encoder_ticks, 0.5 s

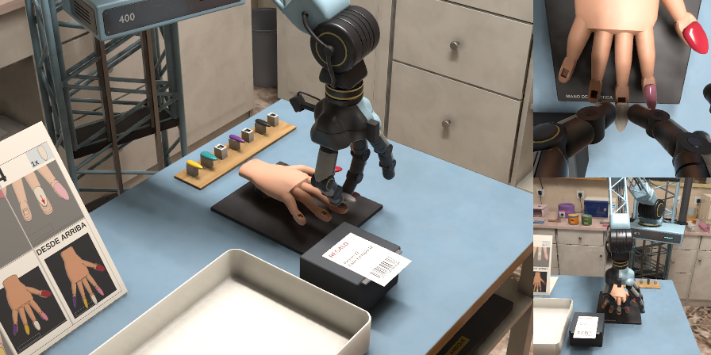R joints 18 50 31 90 -29 49 -84, 799 33 908, -1 2 -100, -29 96 3, 10, tips 0 -18 176, 30 94 176, 0 16 178, -30 94 176. Torso joints 525. Camera 1779 -735 1751, -71 45 -55, 54 84 -2
2255,2615,2396,3068,1719,2607,1094,10,0,-18,176,30,94,176,0,16,178,-30,94,176,525

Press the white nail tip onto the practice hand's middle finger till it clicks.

2254,2619,2391,3078,1715,2593,1098,0,0,-10,173,30,94,176,0,5,174,-30,94,176,525
